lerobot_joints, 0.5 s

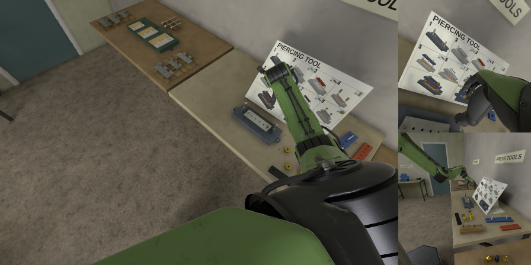R joints 18 39 76 -87 73, 482 -549 195, -1 -2 -100, 11 -99 2, 52, tips 15 14 124, 24 81 126, 6 80 125, -10 40 66. Torso joints 926. Base. Camera 113 -26 815, 48 -19 -86, -37 -93 0
{"j1.pos": 18.1, "j2.pos": 38.8, "j3.pos": 76.2, "j4.pos": -87.4, "j5.pos": 73.4, "grip.pos": 54, "thumb_x.pos": 14.8, "thumb_y.pos": 13.7, "thumb_z.pos": 124.2, "index_x.pos": 24.1, "index_y.pos": 80.7, "index_z.pos": 125.6, "middle_x.pos": 6.4, "middle_y.pos": 80.1, "middle_z.pos": 125.3, "ring_x.pos": -10.0, "ring_y.pos": 40.3, "ring_z.pos": 66.2, "t1.pos": 925.6, "forward.pos": 0.0, "left.pos": 0.0, "turn_left.pos": 0.0}

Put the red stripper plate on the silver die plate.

{"j1.pos": 24.2, "j2.pos": 43.6, "j3.pos": 62.2, "j4.pos": -91.2, "j5.pos": 84.1, "grip.pos": 54, "thumb_x.pos": 14.9, "thumb_y.pos": 13.2, "thumb_z.pos": 124.2, "index_x.pos": 24.0, "index_y.pos": 80.8, "index_z.pos": 125.6, "middle_x.pos": 6.4, "middle_y.pos": 80.3, "middle_z.pos": 125.2, "ring_x.pos": -10.0, "ring_y.pos": 40.3, "ring_z.pos": 66.5, "t1.pos": 925.6, "forward.pos": 0.0, "left.pos": 0.0, "turn_left.pos": 0.0}
